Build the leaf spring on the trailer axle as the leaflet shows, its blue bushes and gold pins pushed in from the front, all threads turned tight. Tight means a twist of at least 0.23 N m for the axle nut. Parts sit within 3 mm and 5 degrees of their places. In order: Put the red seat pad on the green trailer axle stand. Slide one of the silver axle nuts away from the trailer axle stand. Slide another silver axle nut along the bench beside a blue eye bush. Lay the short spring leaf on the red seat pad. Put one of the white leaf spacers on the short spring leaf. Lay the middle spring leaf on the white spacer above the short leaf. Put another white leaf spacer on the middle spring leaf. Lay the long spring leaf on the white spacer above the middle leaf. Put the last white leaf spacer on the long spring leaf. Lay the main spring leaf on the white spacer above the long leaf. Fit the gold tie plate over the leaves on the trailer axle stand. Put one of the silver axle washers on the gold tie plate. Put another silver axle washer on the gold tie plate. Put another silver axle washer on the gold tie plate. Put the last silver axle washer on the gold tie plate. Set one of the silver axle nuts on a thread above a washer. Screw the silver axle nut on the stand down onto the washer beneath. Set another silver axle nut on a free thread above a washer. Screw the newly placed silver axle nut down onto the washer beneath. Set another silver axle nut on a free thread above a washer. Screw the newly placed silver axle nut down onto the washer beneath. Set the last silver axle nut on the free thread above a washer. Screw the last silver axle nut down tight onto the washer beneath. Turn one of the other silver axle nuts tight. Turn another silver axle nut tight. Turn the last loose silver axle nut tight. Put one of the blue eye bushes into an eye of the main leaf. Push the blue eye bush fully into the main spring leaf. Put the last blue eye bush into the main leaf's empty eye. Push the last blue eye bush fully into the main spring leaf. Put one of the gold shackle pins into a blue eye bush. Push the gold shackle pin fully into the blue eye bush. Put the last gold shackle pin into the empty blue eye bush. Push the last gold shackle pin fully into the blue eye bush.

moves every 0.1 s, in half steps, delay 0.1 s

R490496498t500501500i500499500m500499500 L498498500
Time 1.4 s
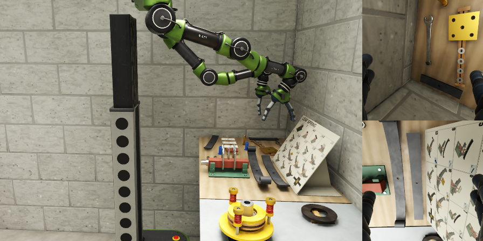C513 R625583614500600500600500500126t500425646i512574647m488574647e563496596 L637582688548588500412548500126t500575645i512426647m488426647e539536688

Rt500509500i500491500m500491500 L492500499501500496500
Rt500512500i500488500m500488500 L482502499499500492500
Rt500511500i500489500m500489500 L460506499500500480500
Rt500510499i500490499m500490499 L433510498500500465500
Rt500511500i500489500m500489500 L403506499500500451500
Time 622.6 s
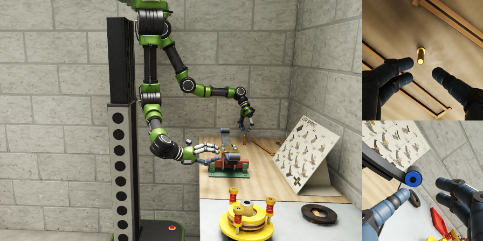C513 R537606541600493494491414450034t500474646i512526647m488525647e462561612 L605623709500600500561500421025t500521645i512480646m488480646e510552718

hold
hold
hold
hold
L496496502
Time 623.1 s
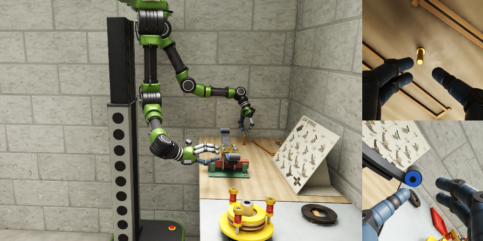C513 R537606541600493495491414450034t500474646i512526647m488525647e462561612 L606623709500600501561501421025t500521645i512480646m488480646e510552718

hold
hold
hold
L498522500
L498546500498500500500
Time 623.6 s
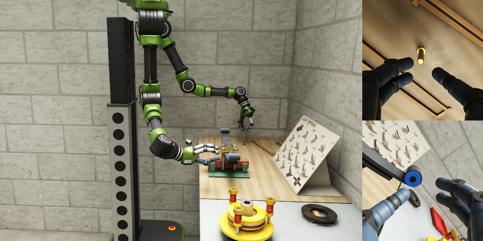C513 R537606541600493494491414450034t500474646i512526647m488525647e462561612 L605622709500600501561501421025t500521645i512480646m488480646e510552718

L496562500
L498560502
L498554502
L498550502500500498500
L498540500
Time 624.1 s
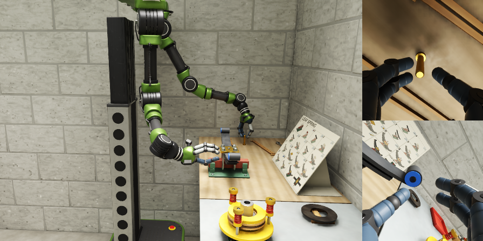C513 R537606541600493494491414450034t500474646i512526647m488525647e462561612 L605634709500600500561500421025t500521645i512480646m488480646e513550719

L498530500
hold
hold
hold
Lt500497500i500504500m500504500
Lt500496500i500505500m500505500
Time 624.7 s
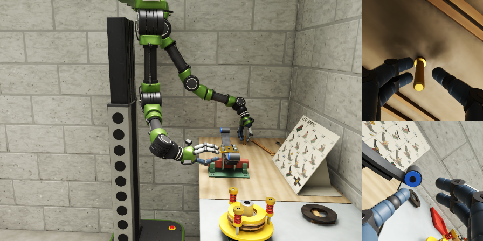C513 R537606541600493494491414450034t500474646i512526647m488525647e462561612 L605640709500600500561500420025t500521645i512480646m488480646e515549719

Lt500496500
Lt500496500i500505500m500505500
Lt500496500i500505500m500505500
Lt500496500i500505500m500505500
Lt500496500i500505500m500505500
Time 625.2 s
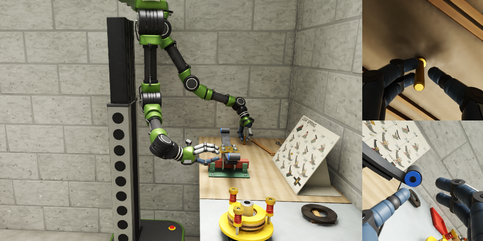C513 R537606541600493494491414450034t500474646i512526647m488525647e462561612 L605639709500600500561500420011t500515645i512487647m488487647e515549719

Lt500496500i500505500m500505500
Lt500496500i500505500m500505500
Lt500496500i500505500m500505500
Lt500499499i500501499m500501499
L498500502t500496498i500503498m500503498
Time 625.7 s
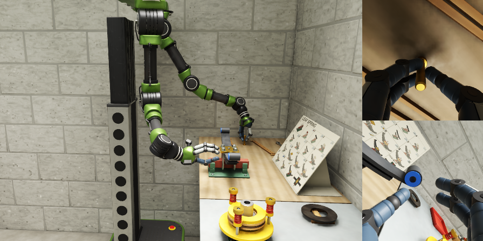C513 R537606541600493494491414450034t500474646i512526647m488525647e462561612 L605639709500600500561500420002t500511646i512492647m488492647e515549719

Lt500493497i500505497m500505497
Lt500492496i500506497m500506497
Lt500493497
hold
hold
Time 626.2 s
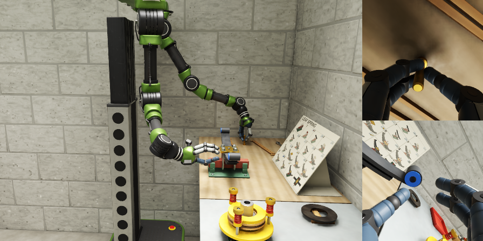C513 R537606541600493494491414450034t500474646i512526647m488525647e462561612 L605640709500600500561500420000t500509644i512493646m488493646e515549719

R502492518495492495500t500503499i500498499m500498499 L498486500
R507484539485482490500t500510497i500493498m500493498 L498472500498500500500
R517468579470464480500t500504499i500497499m500497499 L493444493494498501500
R527456610457448473500t500510497i500492498m500492498 L484422486485496504500
R534448637447434468500t500496501i500502501m500502501 L468404466467492510500
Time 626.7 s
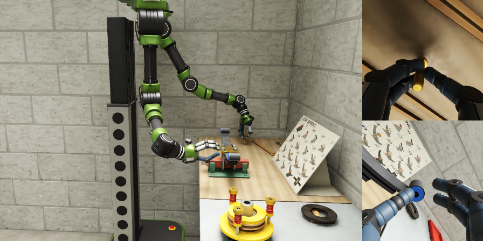C513 R539603549599487508491409459024t500480644i512521645m488521645e461561613 L605634708500600498561498421000t500509644i512493646m488493646e513550719

R537446649444428463500t500495502 L450398448448488518500
R540448656440424463500 L434400428431484524500
R542452658440422461500m500502501 L425404417420482527500
R544458660438422461500 L418412410412480530500
R543464662438422461500 L412416405408478531500
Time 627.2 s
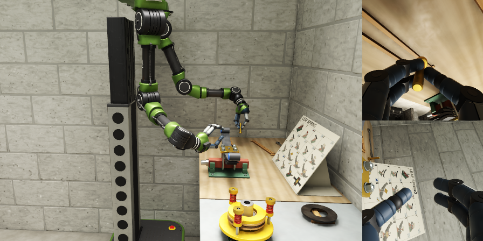C513 R547592582575478563479403491029t500476645i512523646m488523646e458560615 L593614694489590457570477433000t500509644i512493646m488493646e503555720

R545472664436422458500 L409424401406478531500
R545478666436420458500 L407432397404478533500
R545484664438422461500 L404442390400476533500
R544488658442426463500 L402450388397476534500
R535492629453442470500 L406460392402476533500
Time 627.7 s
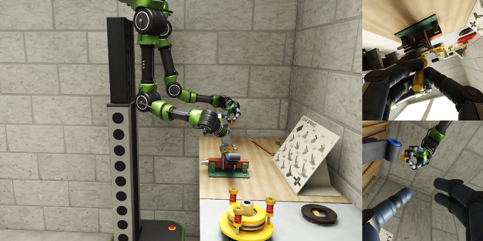C513 R555588617523501597450414513030t500476646i512523646m488523647e459561609 L575598671485539409586459468000t500509644i512493646m488493646e487559719

R525494594466458478500 L415468403410478530500
R514498552481478488500 L434480428431482524500
R505498523491490493500 L453490452454488517500
L477496477477494509500
L489498491489496505500
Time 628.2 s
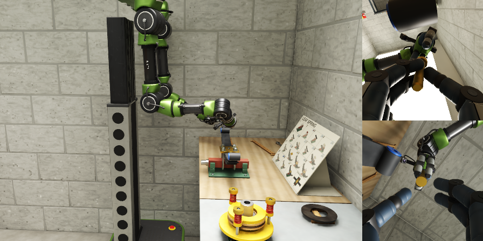C513 R559588633500519598436425515030t500476646i512523646m488523647e465561605 L560591654495486401594467500000t500509644i512493646m488493646e472561716

L496500498
hold
hold
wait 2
R501502512500498500500
R503506527502496500500
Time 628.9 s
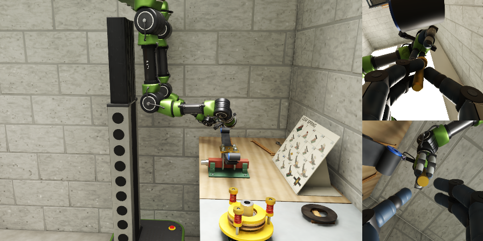C513 R559588633501519598436425515030t500476646i512523646m488523647e465561605 L560591654497483401595469502000t500509644i512493646m488493646e472561716

R503510541
R501512546502496500500
R499510544
R498506538
R497502524
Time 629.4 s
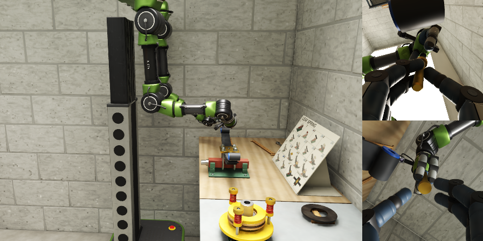C513 R560590640498518598436424512030t500476646i512523646m488523647e465561605 L560591654497483401595469502000t500509644i512493646m488493646e472561716

hold
hold
Rt500504500i500497500m500496500
Rt500505500i500496500m500495500
Rt500505500m500495500
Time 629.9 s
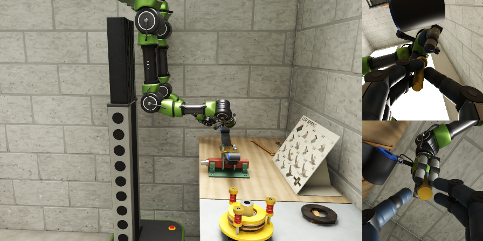C513 R560590643498518598436424512027t500478646i512522646m488522647e465561606 L560591654497483401595469502000t500509644i512493646m488493646e472561716

Rt500505500i500496500m500495500
Rt500505500i500496500m500495500
Rt500505500i500496500m500495500
Rt500505500i500496500m500495500
Rt500501500i500496501m500499500
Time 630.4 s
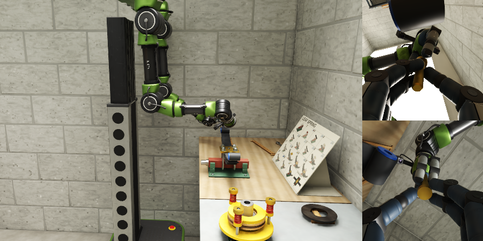C513 R560590643498518598436424512014t500485646i512516646m488515647e465561606 L560591654497483401595469502000t500509644i512493646m488493646e472561716

Rt500501499i500501500m500498499
Rt500511495i500493497m500491496
Rt500520490i500487494m500484493
Rt500523489i500483493m500482492
R498500500t500521490m500481492
Rt500519490i500483493 L498498502
